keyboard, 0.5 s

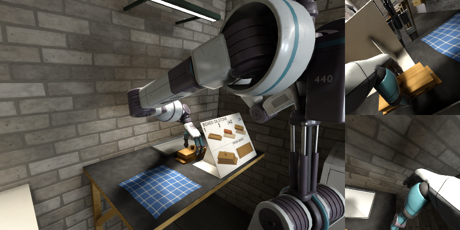R 263 82 1317, 0 100 0, -38 0 93, 119, tips 21 -14 152, 30 130 154, 6 130 155. L 132 465 1058, 1 100 0, -67 0 74, 70, tips 21 -11 153, 30 -101 155, 6 -102 155. Base. Camera 1317, 0 22 97, 100 -2 0

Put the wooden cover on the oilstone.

L> f6 x15
